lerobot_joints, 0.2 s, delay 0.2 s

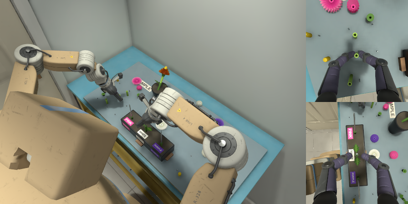R joints 114 -1 -101 89 -50 13 -159, 394 93 154, 10 47 -88, 98 -22 0, 22, tips 0 -20 146, 0 19 147. L joints 109 52 -121 100 -53 -3 -149, 479 354 33, 33 -10 -94, -28 -96 0, 5, tips 0 10 146, 0 -11 147. Torso joints 446. Base. Camera 26 -281 917, 47 42 -78, 63 -78 -4
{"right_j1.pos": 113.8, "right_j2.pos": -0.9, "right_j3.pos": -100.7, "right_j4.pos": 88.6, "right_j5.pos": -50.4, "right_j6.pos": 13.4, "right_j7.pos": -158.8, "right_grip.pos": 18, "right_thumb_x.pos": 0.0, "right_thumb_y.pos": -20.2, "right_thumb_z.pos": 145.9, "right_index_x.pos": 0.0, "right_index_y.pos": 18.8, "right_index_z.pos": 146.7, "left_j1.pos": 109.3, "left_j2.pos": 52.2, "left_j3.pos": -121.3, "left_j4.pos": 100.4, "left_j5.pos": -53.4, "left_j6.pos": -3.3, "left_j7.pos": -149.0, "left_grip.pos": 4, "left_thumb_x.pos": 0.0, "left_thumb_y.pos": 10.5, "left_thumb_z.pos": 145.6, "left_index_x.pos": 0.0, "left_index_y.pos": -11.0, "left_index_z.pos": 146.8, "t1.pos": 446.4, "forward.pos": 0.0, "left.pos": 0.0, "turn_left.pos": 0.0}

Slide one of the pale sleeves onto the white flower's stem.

{"right_j1.pos": 122.2, "right_j2.pos": 7.5, "right_j3.pos": -94.9, "right_j4.pos": 102.3, "right_j5.pos": -61.7, "right_j6.pos": 14.7, "right_j7.pos": -140.1, "right_grip.pos": 18, "right_thumb_x.pos": 0.0, "right_thumb_y.pos": -20.2, "right_thumb_z.pos": 145.7, "right_index_x.pos": 0.0, "right_index_y.pos": 19.0, "right_index_z.pos": 146.6, "left_j1.pos": 115.6, "left_j2.pos": 52.0, "left_j3.pos": -118.9, "left_j4.pos": 102.6, "left_j5.pos": -59.9, "left_j6.pos": 1.2, "left_j7.pos": -147.9, "left_grip.pos": 0, "left_thumb_x.pos": 0.0, "left_thumb_y.pos": 7.8, "left_thumb_z.pos": 144.4, "left_index_x.pos": 0.0, "left_index_y.pos": -4.7, "left_index_z.pos": 144.9, "t1.pos": 446.4, "forward.pos": 0.1, "left.pos": 0.0, "turn_left.pos": 0.0}
